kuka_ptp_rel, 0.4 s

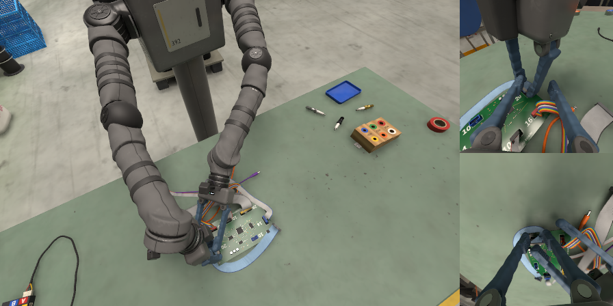R joints 73 17 -47 27 91 -103 -50, 746 -285 29, 10 17 -98, -99 8 -9, 29. L joints 73 -14 -103 41 -147 16 33, 717 -289 40, 61 -65 -45, -78 -57 -24, 55. Camera 898 -252 692, -52 22 -83, 51 85 -9

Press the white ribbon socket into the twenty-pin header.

R: PTP_REL {A1 -0.12, A2 0.13, A3 0.01, A4 0.42, A5 0.06, A6 -0.15, A7 0.27}
R: GRIP(19.2)
L: PTP_REL {A1 0.37, A2 0.29, A3 0.27, A4 0.75, A5 -0.21, A6 0.57, A7 -0.04}
L: GRIP(55.0)
